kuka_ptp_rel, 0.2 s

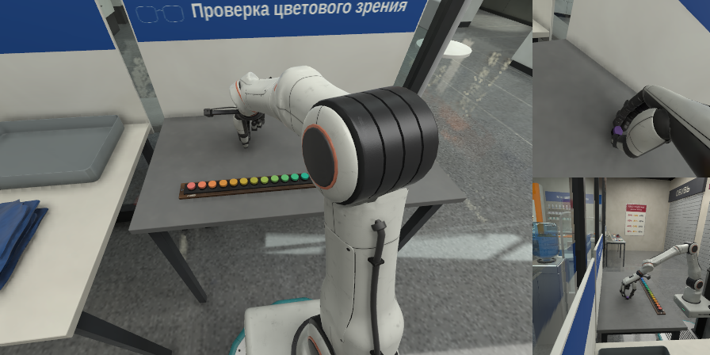R joints -14 16 99 -27 32 20, 711 148 26, 4 0 -100, 100 0 4, 16, tips 21 47 177, 34 84 178, 9 84 178, -14 57 91, -30 56 83. Torso joints 318. Base. Camera 20 148 564, 67 -8 -74, -11 -99 0

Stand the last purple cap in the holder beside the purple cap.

GRIP(0.9)
SET_ring({ring_x 0.0, ring_y 0.0, ring_z -2.0})
SET_little({little_x 0.4, little_y 0.5, little_z -1.8})
